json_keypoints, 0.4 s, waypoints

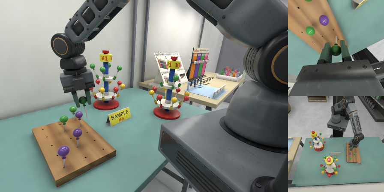R 454 332 155, -1 -15 -99, -4 -99 15, 27. Base. Camera -72 400 365, 81 -49 -34, -49 -87 7
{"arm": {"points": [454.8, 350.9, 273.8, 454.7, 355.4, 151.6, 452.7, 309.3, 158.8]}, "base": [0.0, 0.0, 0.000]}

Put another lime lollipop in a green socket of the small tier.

{"arm": {"points": [506.5, 206.2, 315.2, 502.5, 195.3, 193.9, 493.5, 156.1, 204.9]}, "base": [0.2, 0.0, 0.000]}
